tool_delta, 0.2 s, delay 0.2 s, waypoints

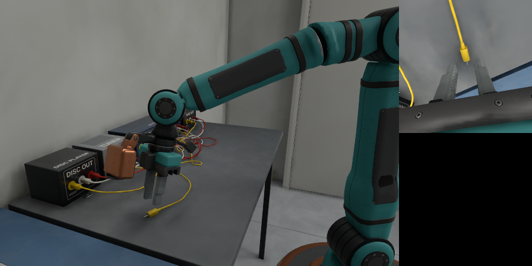R -114 347 588, -18 97 -18, 71 0 -70, 28. Camera 1198, 0 29 96, 100 -1 0

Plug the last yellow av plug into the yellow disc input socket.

R509500533500500500500
